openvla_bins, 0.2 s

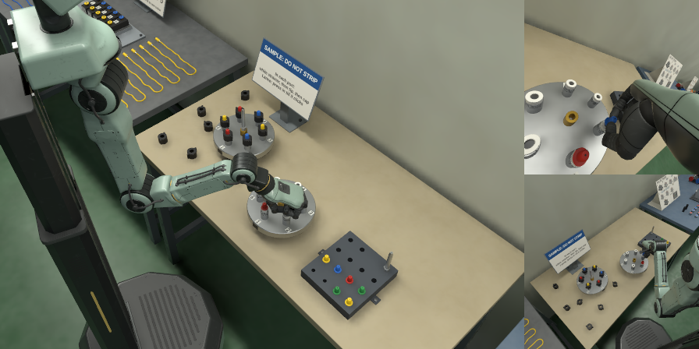R 80 118 1680, 2 66 75, 100 -1 -2, 2, tips 22 40 128, 25 68 131, 8 54 76, -14 51 68. Base. Camera 2328, 0 -66 -75

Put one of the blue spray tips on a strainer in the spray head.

127 130 130 128 128 128 0 128 128 128 128 128 128 128 128 128 128 128 128 128 128 128
